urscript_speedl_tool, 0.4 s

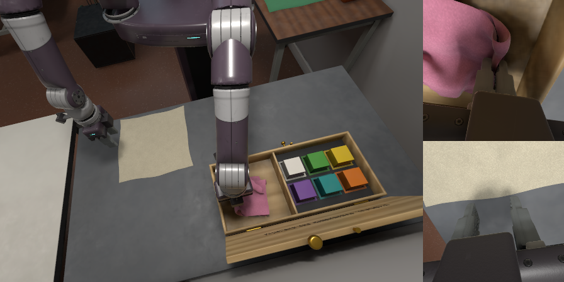R -408 603 347, 0 100 0, 19 0 -98, 42. L 0 661 150, 1 100 1, -98 1 -21, 7. Base. Camera 1475, -9 88 46, 99 10 0

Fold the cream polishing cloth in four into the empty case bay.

speedl(in_tool([0.000, 0.000, 0.000, 0.00, 0.00, 0.00]), a=5) # right
rq_move(140) # right
speedl(in_tool([-0.001, 0.005, -0.046, 0.00, 0.00, 0.00]), a=5) # left
rq_move(173) # left
set_base([0.000, 0.000, 0.000])
